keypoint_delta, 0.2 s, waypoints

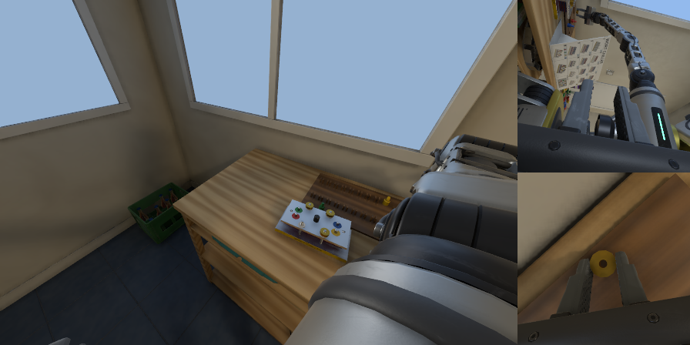R 654 506 467, 42 88 21, 44 0 -90, 27. L -251 319 40, 92 0 40, 0 -100 -1, 25. Base. Camera 1320, 0 59 81, 100 0 0

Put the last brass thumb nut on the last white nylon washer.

R495465499512500477488500524 L500500500500500500500500500 B500500500
